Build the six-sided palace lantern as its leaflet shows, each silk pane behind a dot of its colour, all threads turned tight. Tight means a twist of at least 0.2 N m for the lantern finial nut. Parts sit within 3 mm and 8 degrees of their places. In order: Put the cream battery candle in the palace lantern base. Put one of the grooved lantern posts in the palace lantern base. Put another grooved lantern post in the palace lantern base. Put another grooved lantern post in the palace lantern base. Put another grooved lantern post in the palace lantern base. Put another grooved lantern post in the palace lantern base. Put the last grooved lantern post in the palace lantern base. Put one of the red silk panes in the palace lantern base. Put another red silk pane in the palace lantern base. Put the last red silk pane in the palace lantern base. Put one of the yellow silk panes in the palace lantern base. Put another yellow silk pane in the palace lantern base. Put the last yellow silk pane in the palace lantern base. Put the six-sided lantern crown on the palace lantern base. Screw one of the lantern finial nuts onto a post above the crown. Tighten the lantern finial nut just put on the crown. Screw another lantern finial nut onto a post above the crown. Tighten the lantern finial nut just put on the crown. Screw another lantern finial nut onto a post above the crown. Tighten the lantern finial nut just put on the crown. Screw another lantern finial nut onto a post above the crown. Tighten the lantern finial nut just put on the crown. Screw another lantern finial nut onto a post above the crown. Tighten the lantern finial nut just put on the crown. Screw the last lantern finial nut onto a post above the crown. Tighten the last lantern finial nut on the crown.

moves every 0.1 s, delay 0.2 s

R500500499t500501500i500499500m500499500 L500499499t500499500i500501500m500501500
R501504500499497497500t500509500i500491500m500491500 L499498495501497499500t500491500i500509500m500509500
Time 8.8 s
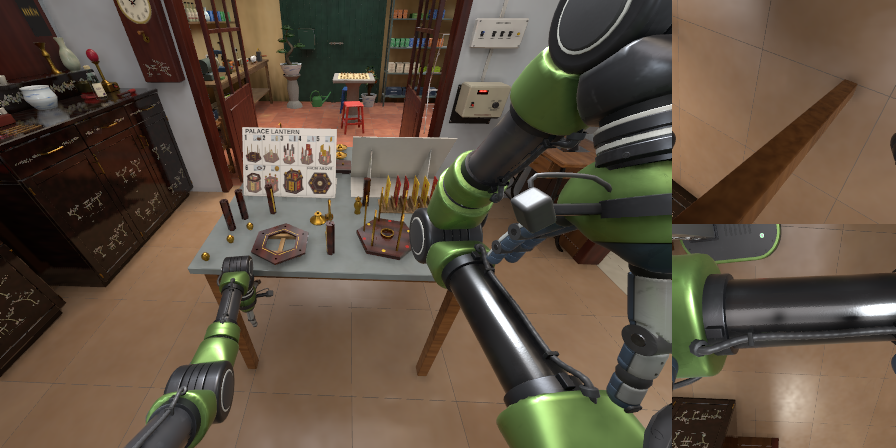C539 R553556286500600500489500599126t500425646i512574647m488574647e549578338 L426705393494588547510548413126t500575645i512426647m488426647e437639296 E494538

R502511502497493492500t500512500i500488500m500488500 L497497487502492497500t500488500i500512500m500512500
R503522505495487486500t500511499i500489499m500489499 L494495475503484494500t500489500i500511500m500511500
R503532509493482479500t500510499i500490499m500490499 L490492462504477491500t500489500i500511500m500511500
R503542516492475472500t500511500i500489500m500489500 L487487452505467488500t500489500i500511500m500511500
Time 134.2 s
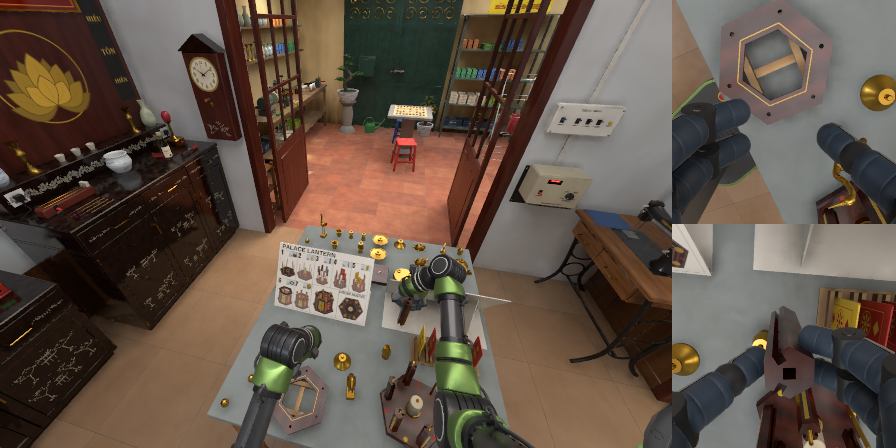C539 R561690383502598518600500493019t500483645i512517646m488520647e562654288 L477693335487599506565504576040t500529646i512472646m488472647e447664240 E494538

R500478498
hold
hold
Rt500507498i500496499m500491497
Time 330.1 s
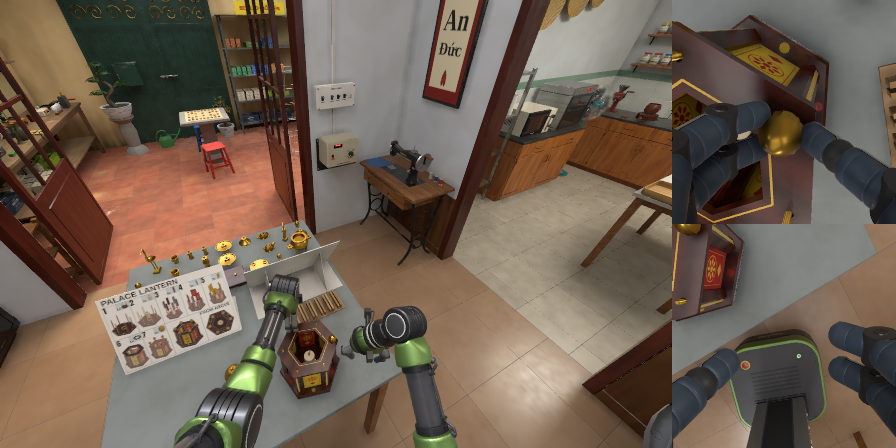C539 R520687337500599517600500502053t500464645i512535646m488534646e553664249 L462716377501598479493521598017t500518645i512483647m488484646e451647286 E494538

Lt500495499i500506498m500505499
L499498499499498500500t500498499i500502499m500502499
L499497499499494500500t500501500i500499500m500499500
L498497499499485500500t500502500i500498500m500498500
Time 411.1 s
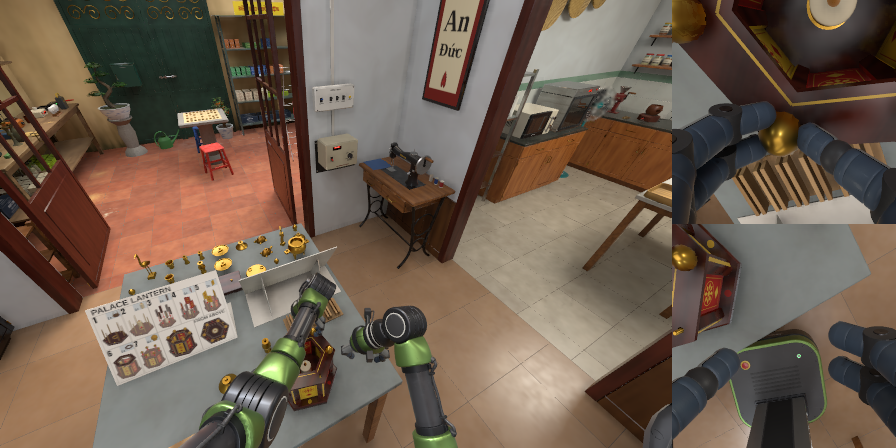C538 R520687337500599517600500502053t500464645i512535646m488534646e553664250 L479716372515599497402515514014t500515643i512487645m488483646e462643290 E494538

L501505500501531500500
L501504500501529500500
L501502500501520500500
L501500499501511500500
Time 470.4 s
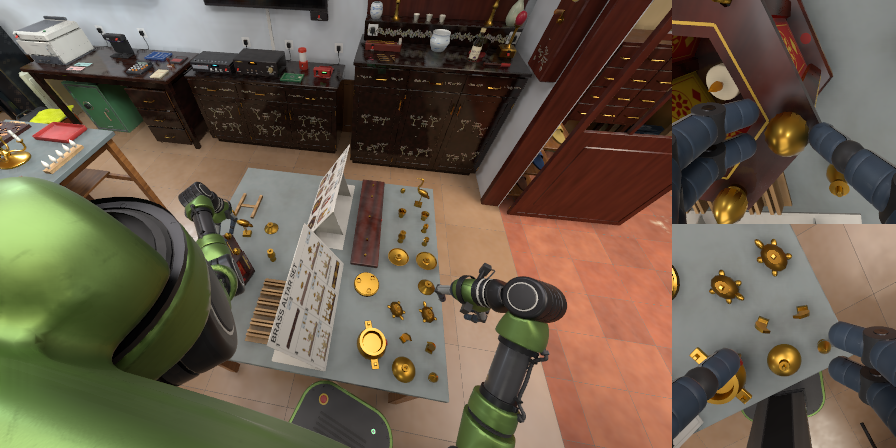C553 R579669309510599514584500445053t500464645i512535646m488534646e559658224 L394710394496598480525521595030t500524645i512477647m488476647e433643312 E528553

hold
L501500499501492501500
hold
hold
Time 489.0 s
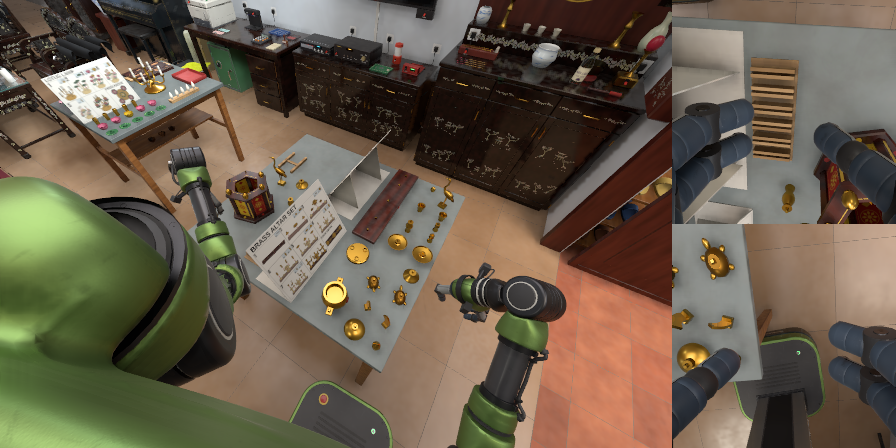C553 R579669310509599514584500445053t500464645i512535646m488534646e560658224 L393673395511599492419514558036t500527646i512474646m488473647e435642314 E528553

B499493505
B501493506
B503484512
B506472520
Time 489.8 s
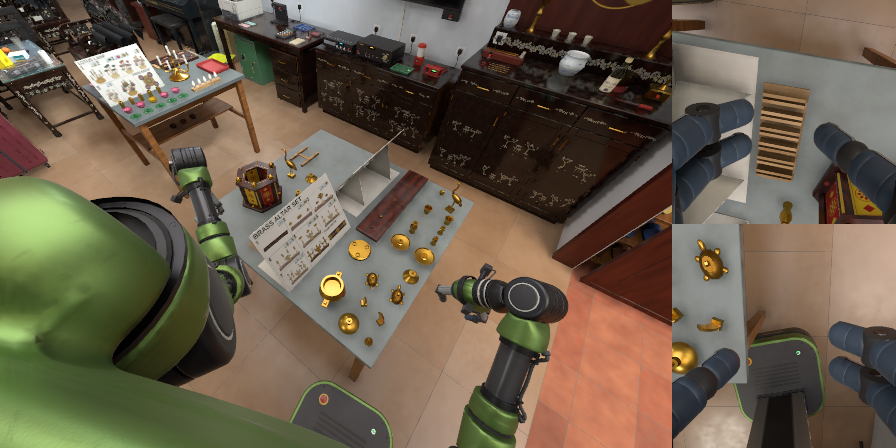C553 R581669309510599514583499445053t500464645i512535646m488534646e564658223 L395674394512599492419514558036t500527646i512474646m488473647e440643311 E528553

B514436548
B515434551
B515434551
B515434550
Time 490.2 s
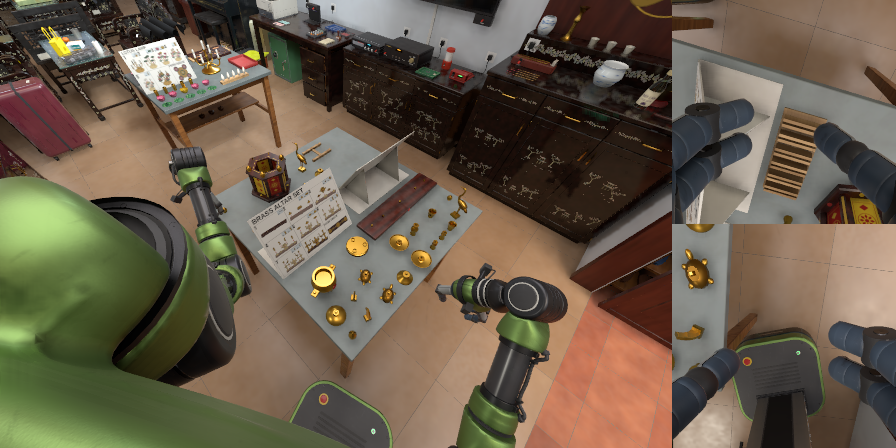C553 R580669310510599514584500445053t500464645i512535646m488534646e563658224 L394673395511599492419514558036t500527646i512474646m488473647e437642312 E528553

B514437547
B513441544
B511447540
B510455534
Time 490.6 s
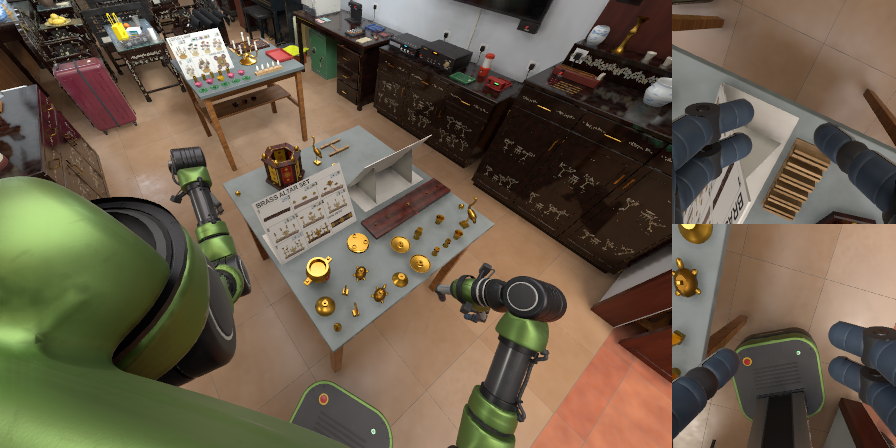C553 R579669310510599514584500445053t500464645i512535646m488534646e559658224 L393673395511599492419514558036t500527646i512474646m488473647e435642314 E528553

B508464527
B505474520
B503484512
B502493505
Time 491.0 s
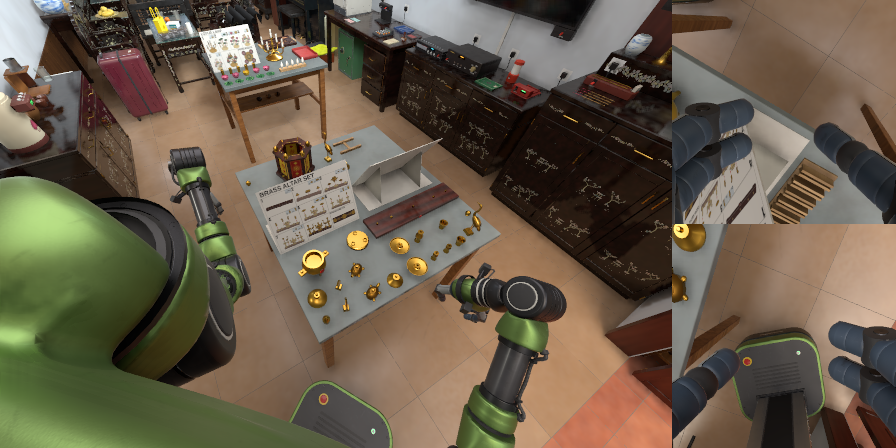C553 R579669310509599514584500445053t500464645i512535646m488534646e558658225 L393673395511599492419514558036t500527646i512474646m488473647e434643315 E528553

B505495504
B512489507
B520480512
B527472517
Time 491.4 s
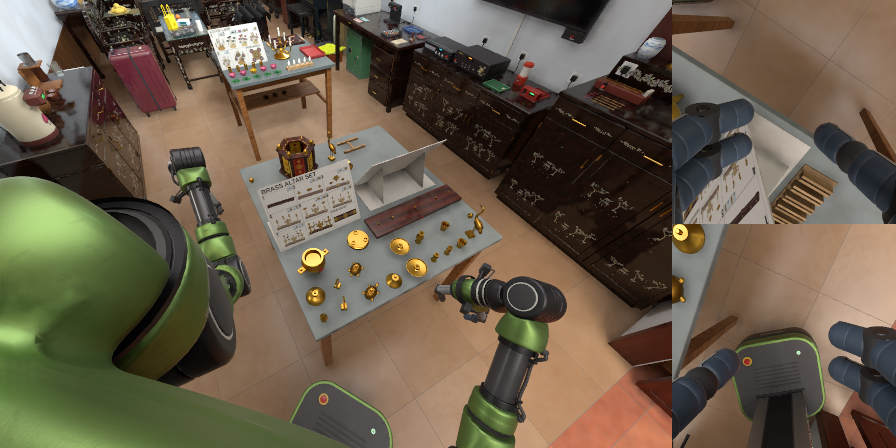C553 R579669310510599514584500445053t500464645i512535646m488534646e559658224 L393673395511599492419514558036t500527646i512474646m488473647e435643314 E528553

B534465521
B540460524
B544456526
B547454528
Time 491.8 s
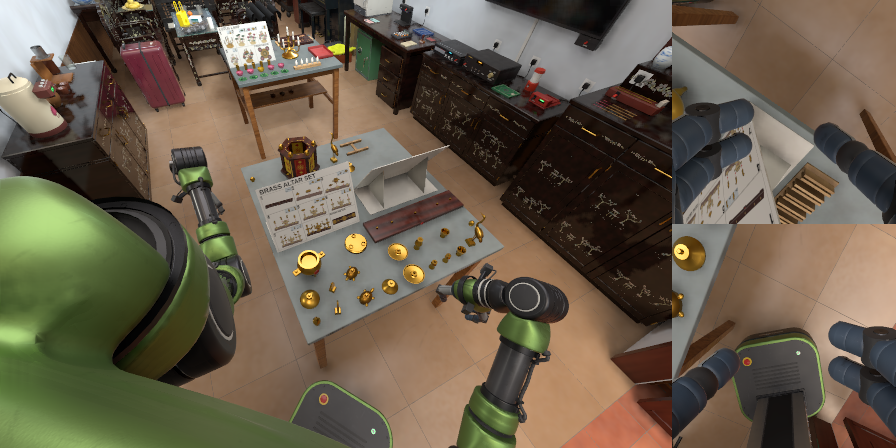C553 R581669309510599514583500445053t500464645i512535646m488534646e561658224 L395674395511599492419514558036t500527646i512474646m488473647e438643314 E528553

B548453529
B548453530
B547454529
B545457527
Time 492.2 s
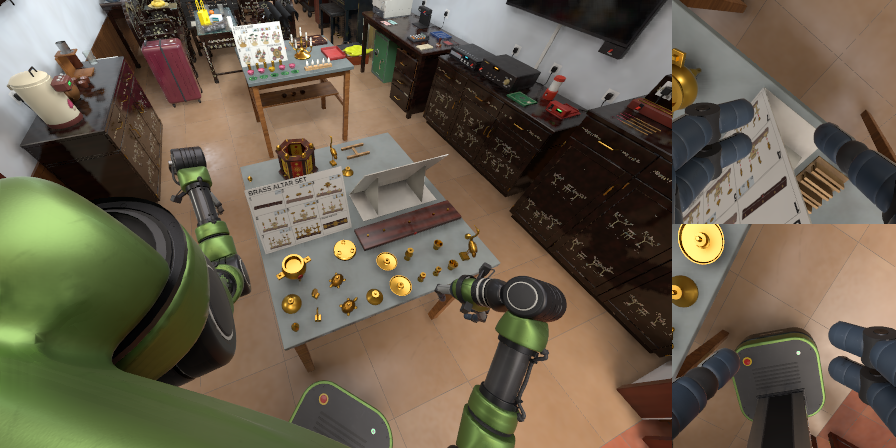C553 R579669310510599514584500445053t500464645i512535646m488534646e563658226 L393674395511599492419514558036t500527646i512474646m488473647e438642315 E528553

B540460524
B535465521
B528471518
B522479514
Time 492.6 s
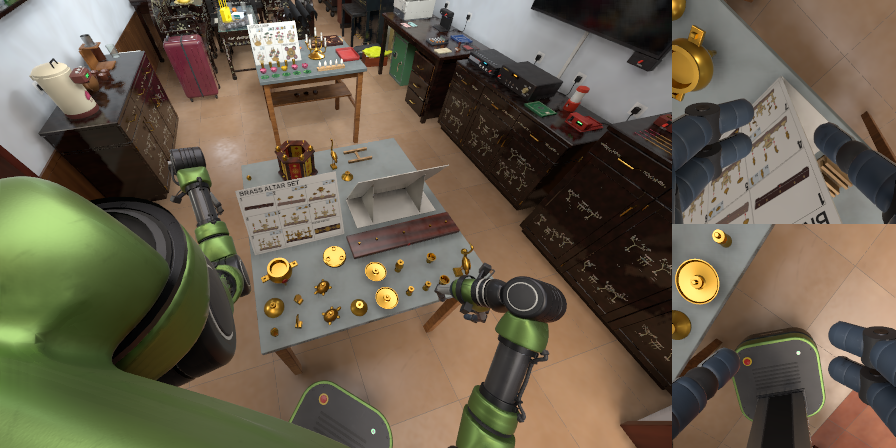C553 R579669309509599514584500445053t500464645i512535646m488534646e558658223 L393673394511599492419514558036t500527646i512474646m488473647e434642314 E528553

B514486509
B506494503
B504497499
B509497495
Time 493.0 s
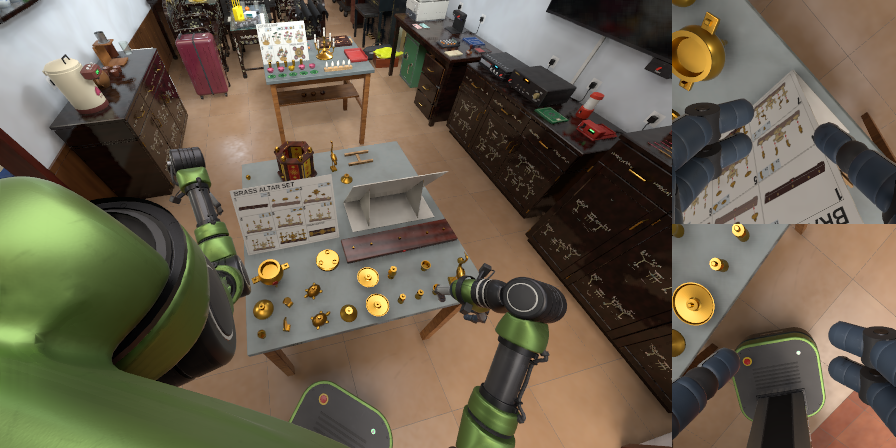C553 R578669309509599514584500445053t500464645i512535646m488534646e557658223 L392673394511599492419514558036t500527646i512474646m488473647e434643313 E528553

B517494491
B524490487
B532487484
B538485481
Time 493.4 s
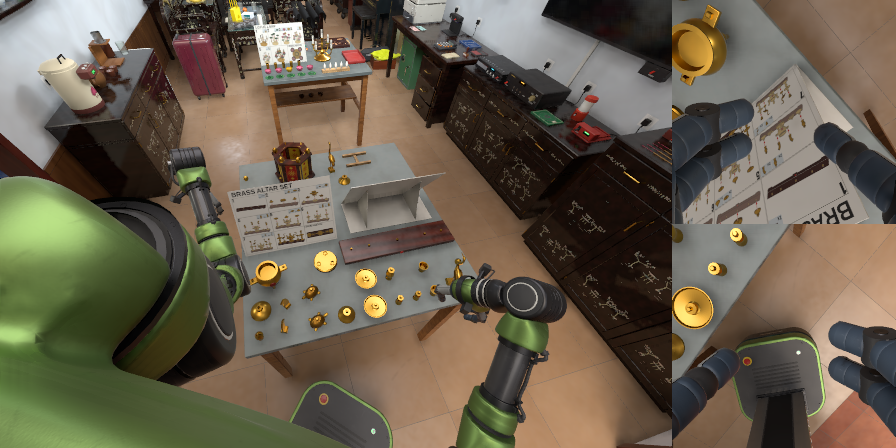C553 R580669310510598514584499445053t500464645i512535646m488534646e563658226 L394674396512599492419514558036t500527646i512474646m488473647e440643317 E528553

B544483477
B548480475
B551479473
B553478472
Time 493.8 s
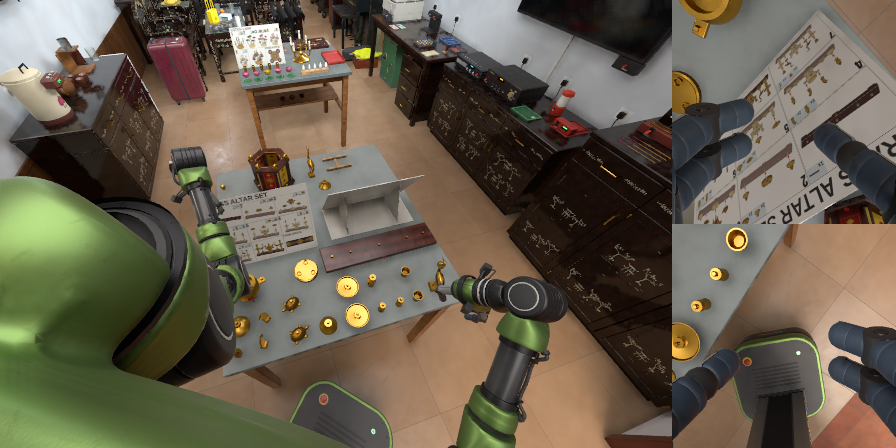C553 R580669309510599514584500445053t500464645i512535646m488534646e559658224 L394674395511599492419514558036t500527646i512474646m488473647e436643314 E528553

B556477471
B557477471
B557477470
B555477470
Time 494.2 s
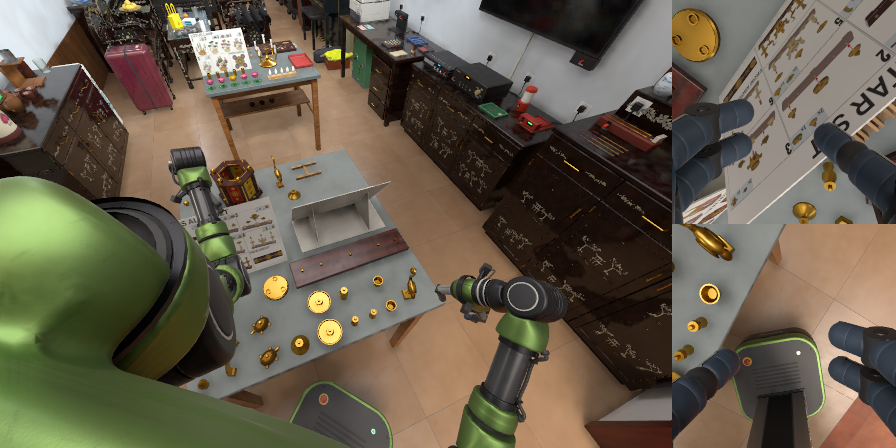C553 R580669309510599514584500445053t500464645i512535646m488534646e562658225 L394674395511599492419514558036t500527646i512474646m488473647e440643317 E528553

B553478472
B550480474
B546481476
B541483479
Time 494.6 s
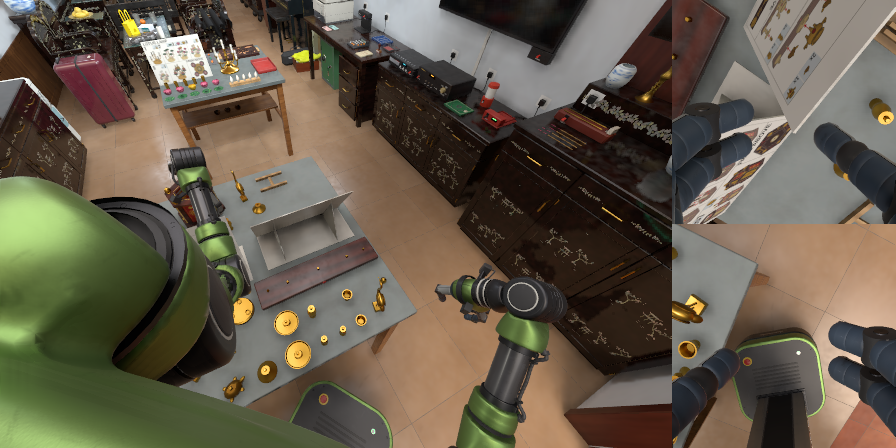C553 R579669309509599514584500445053t500464645i512535646m488534646e559658223 L393674394511599492419514558036t500527646i512474646m488473647e435642313 E528553

B535486482
B529489485
B522491488
B515494492
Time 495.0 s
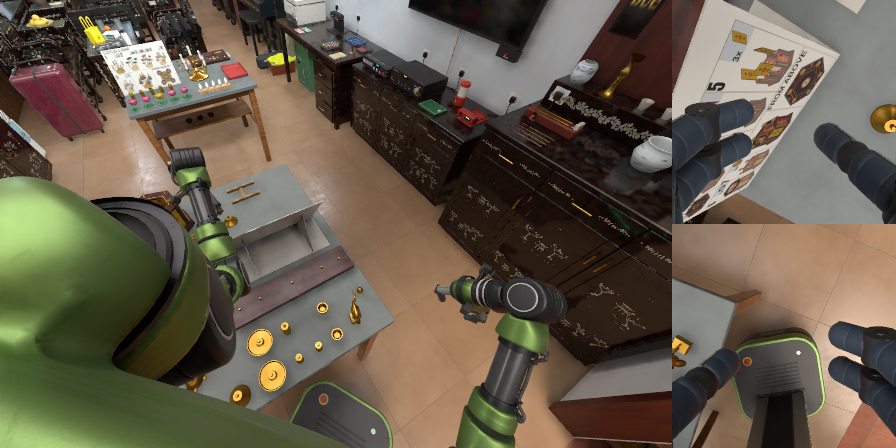C553 R579669309509599514584500445053t500464645i512535646m488534646e559658223 L393674394511599492419514558036t500527646i512474646m488473647e436643314 E528553

B507497496
hold
hold
hold
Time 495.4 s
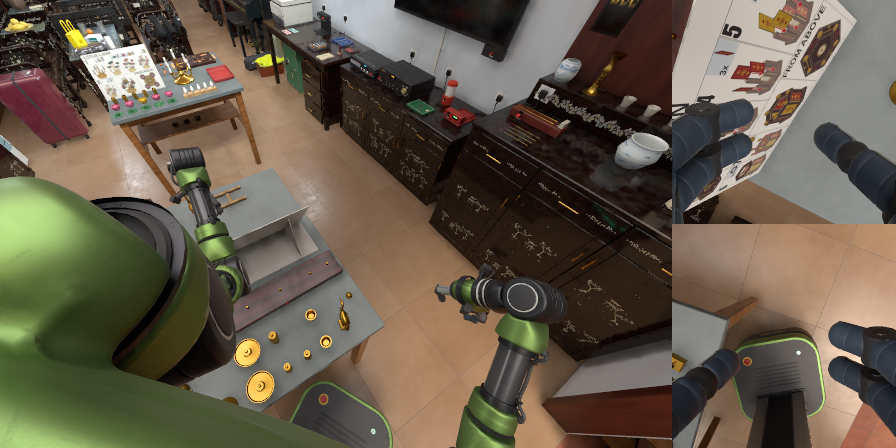C553 R578669309509599514584500445053t500464645i512535646m488534646e558658222 L392673394511599492419514558036t500527646i512474646m488473647e434643313 E528553

hold
hold
hold
hold
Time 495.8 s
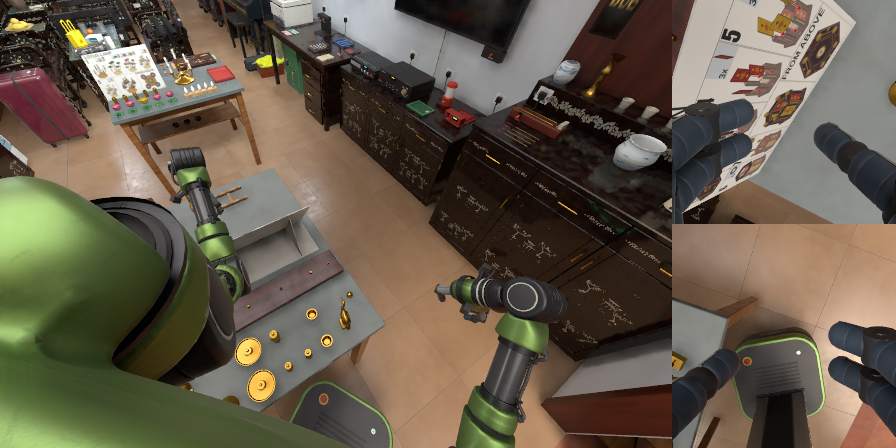C553 R579669310510599514584500445053t500464645i512535646m488534646e560658224 L393674395511599492419514558036t500527646i512474646m488473647e436643315 E528553

hold
hold
L508499494502495498500t500501500i500499500
L518499490504488495500
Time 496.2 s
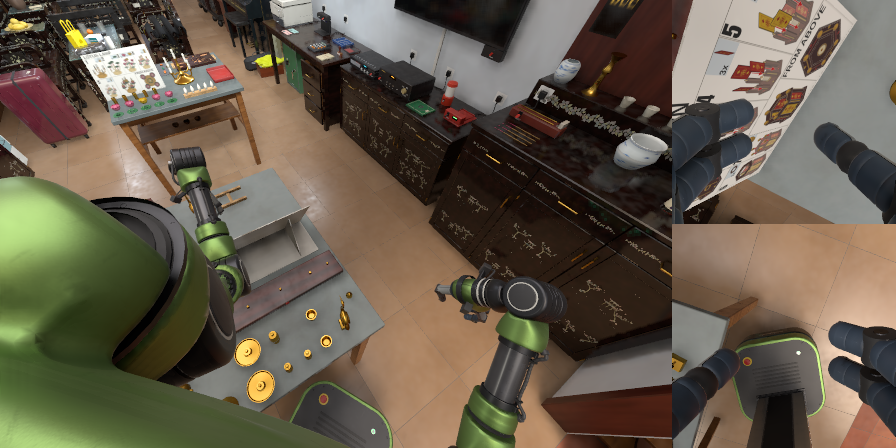C553 R579669309510599514584500445053t500464645i512535646m488534646e559658223 L393674394511599492419514558036t500527646i512474646m488473647e435642314 E528553

L531498484506479492500
L541497479508472488500
L552498473511463485500
L560500469512457483500
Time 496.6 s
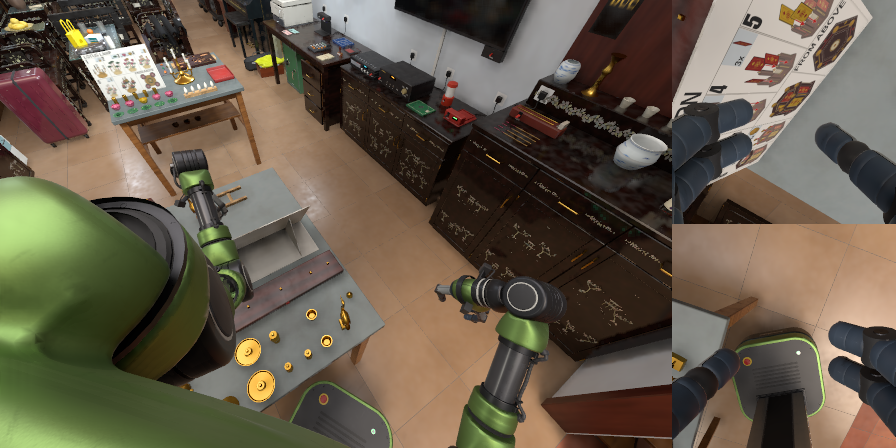C553 R579669309510599514584500445053t500464645i512535646m488534646e559658224 L400673391518598499412517544038t500528646i512473646m488473647e439647308 E528553

L565503467512453481500
L567508467511452480500
L568515469509451479500
L568521471507451478500
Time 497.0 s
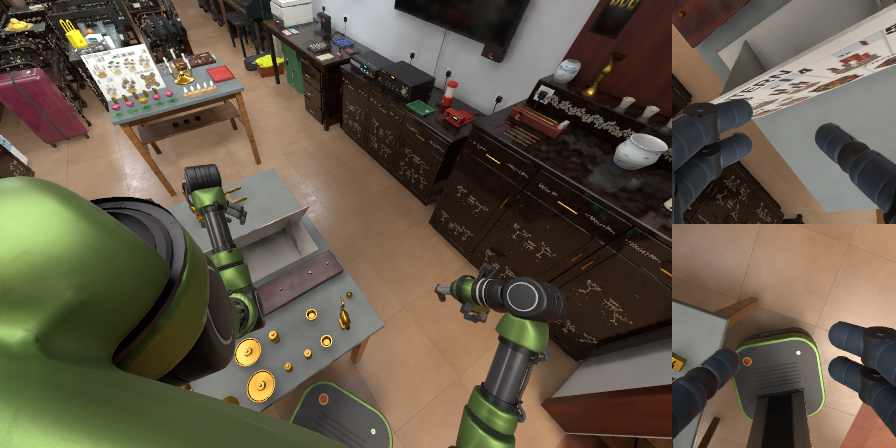C553 R579669309510599514584500445053t500464645i512535646m488534646e559658224 L418674384530593523405529506038t500528646i512473647m488473647e446653296 E528553

L566527474505451477500
L565532476503451477500
L564536478500451476500
L563537478496451475500
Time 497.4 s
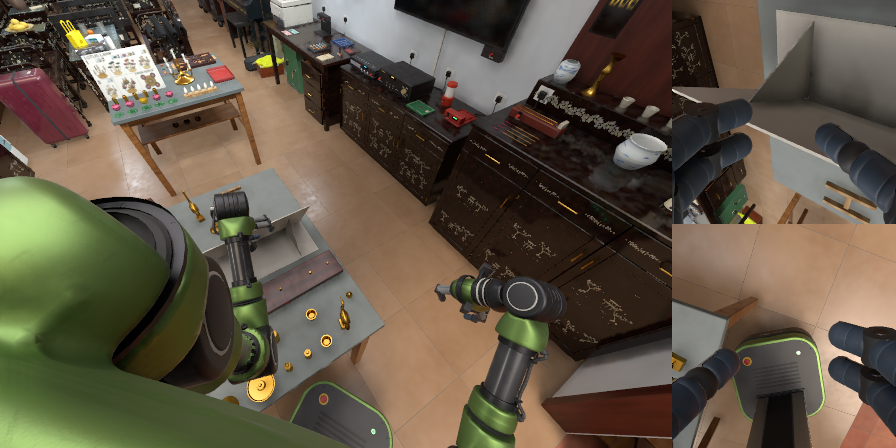C553 R579669310510599514584500445053t500464645i512535646m488534646e559658224 L441680375529581551426553458038t500528646i512473647m488473647e455658276 E528553

L563537479491451475500
L564536479487451475500
L565535480482450476500
L565534479478450477500
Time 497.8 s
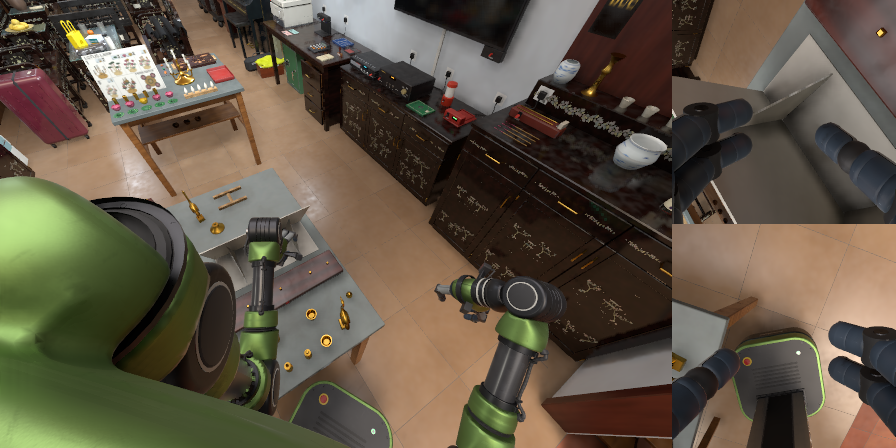C553 R579669310510599514584500445053t500464645i512535646m488534646e559658224 L463692368516576563479565427038t500528646i512473647m488473647e457659262 E528553

L565533479474449480500
L565532479472450482500
L563530480471451485500
L559530481471455487500
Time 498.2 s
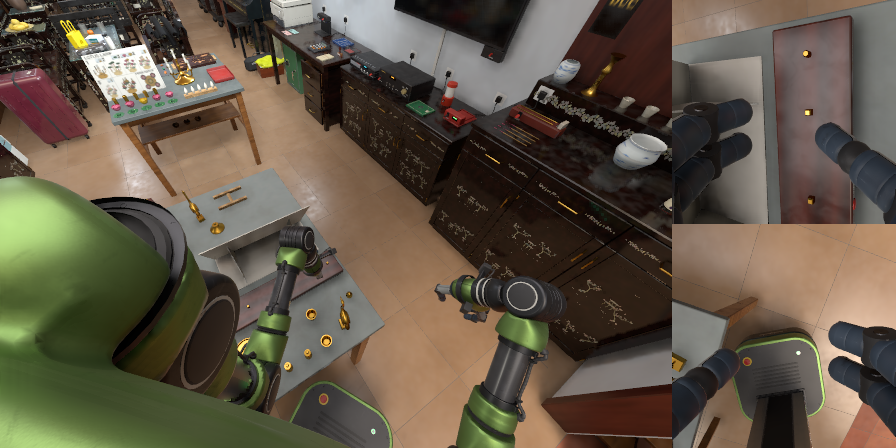C553 R579669310510599514584500445053t500464645i512535646m488534646e559658224 L485704361502587550542545421038t500528646i512473647m488473647e457659264 E528553

L551532482473461489500
L541535485477468491500
L529537489484478494500
L519538493490486496500
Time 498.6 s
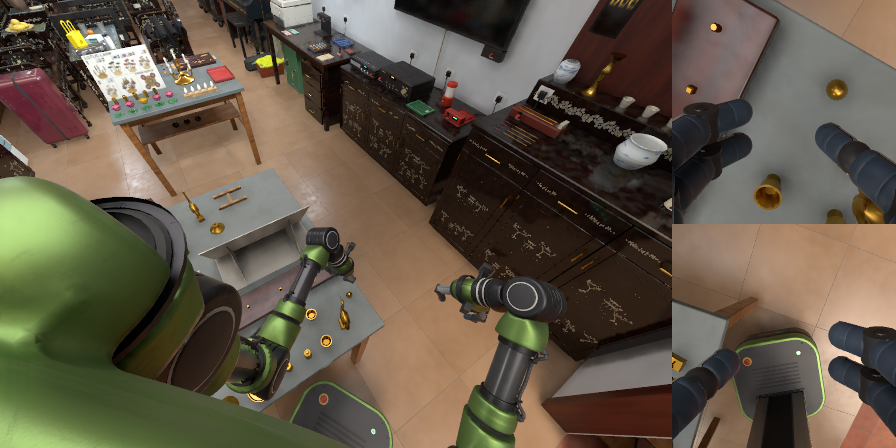C553 R579669310510599514584500445053t500464645i512535646m488534646e559658224 L507717353497599513587509452038t500528646i512473647m488473647e461658275 E528553

L510538496495493498500
L504536498
L501532499500499499500
L500527499
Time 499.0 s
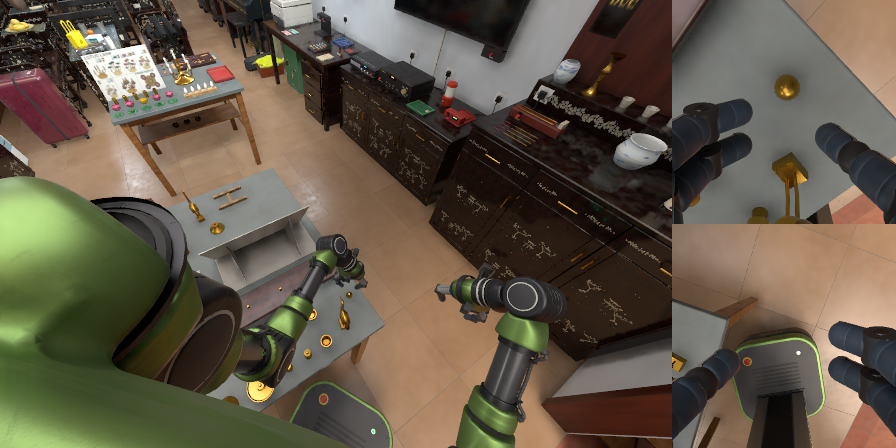C553 R579669309510599514584500445053t500464645i512535646m488534646e559658224 L513729350499600500594501466038t500528646i512473647m488473647e462658278 E528553

L499517499
hold
hold
hold
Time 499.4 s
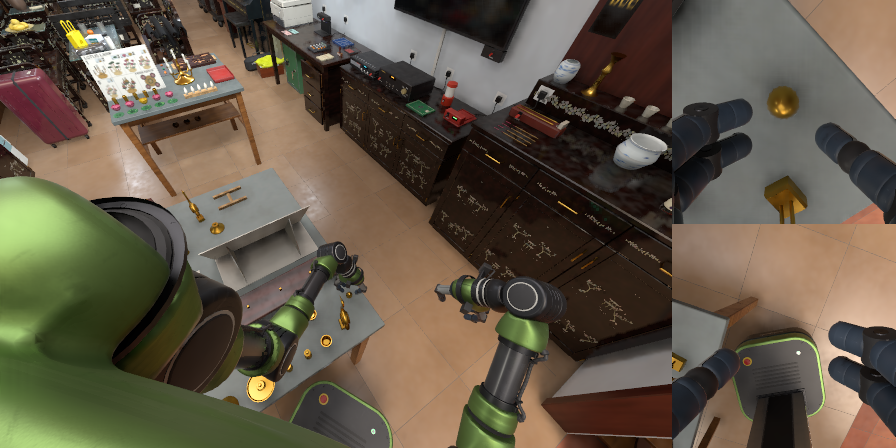C553 R579669309510599514584500445053t500464645i512535646m488534646e559658224 L514739350500600500594500467038t500528646i512473647m488473647e463658280 E528553

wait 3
L499500500
hold
hold
L500499499
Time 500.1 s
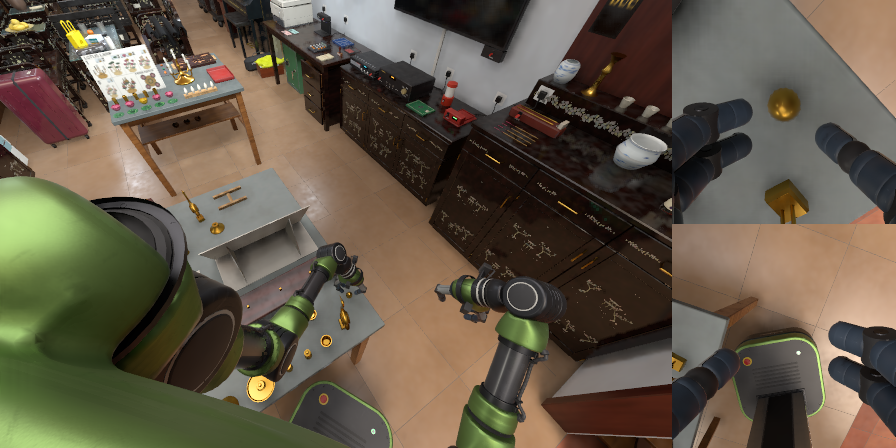C553 R579669310510599514584500445053t500464645i512535646m488534646e559658224 L513740350500600500594500467038t500528646i512473647m488473647e463658280 E528553

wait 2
L500507499
L501515498
L501521498
L501522499
L500521500
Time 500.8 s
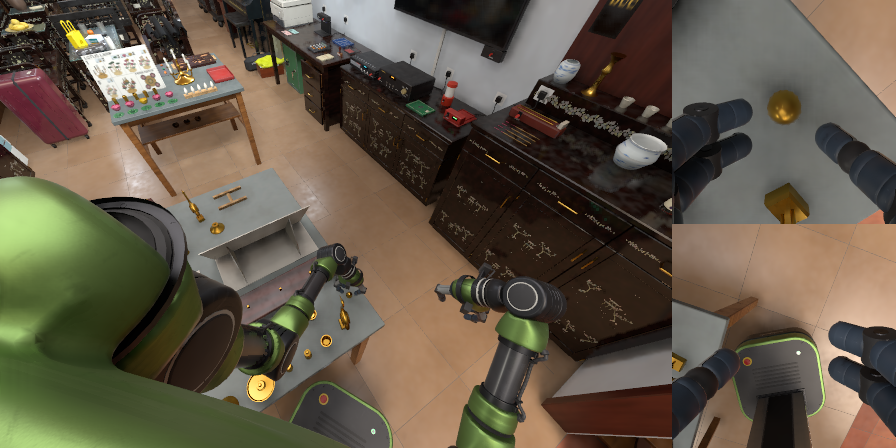C553 R579669310510599514584500445053t500464645i512535646m488534646e559658224 L514742350500600500594500467038t500528646i512473647m488473647e464657281 E528553

L500518499
L500511499
hold
L499501499500500500500
